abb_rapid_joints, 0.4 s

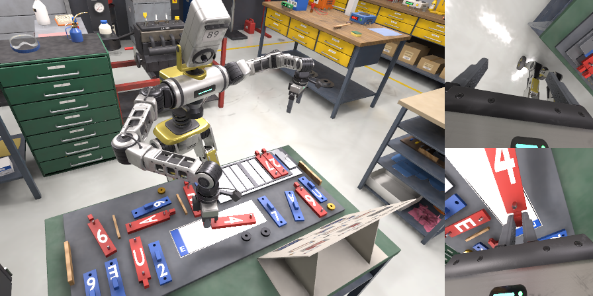R joints 89 49 -83 74 -93 95 -34, 532 -332 110, 2 -1 -100, 85 -52 2, 14. L joints 145 89 -125 118 101 -107 44, 319 399 184, 0 0 -100, 24 -97 0, 110. Torso joints 389. Base. Camera 930 -695 860, -54 55 -63, 67 74 7
T_ROB_R: MoveAbsJ [88.8,49.1,-82.9,74.4,-93.3,95.0,-33.6], vmax, fine, tool0;
T_ROB_R: g_MoveTo 13.7;
T_ROB_L: MoveAbsJ [144.7,88.8,-124.7,117.6,100.7,-107.2,44.2], vmax, fine, tool0;
T_ROB_L: g_MoveTo 110.0;
Set_torso [388.8];
Set_base [0.0,0.0,0.0];

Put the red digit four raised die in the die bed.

T_ROB_R: MoveAbsJ [87.5,45.9,-81.7,93.8,-92.6,95.9,7.1], vmax, fine, tool0;
T_ROB_R: g_MoveTo 0.0;
T_ROB_L: MoveAbsJ [144.7,88.9,-124.6,117.6,100.6,-107.2,44.2], vmax, fine, tool0;
